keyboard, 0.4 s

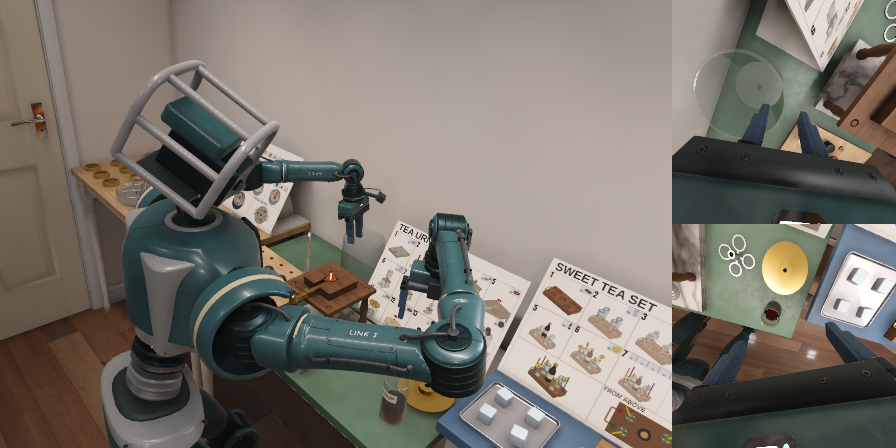R 242 622 819, 0 100 1, 96 0 -29, 110. L 111 715 1329, 12 99 -7, -53 0 -85, 40. Base. Camera 907, 3 45 89, 100 -7 0

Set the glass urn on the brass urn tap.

L> f39 j1
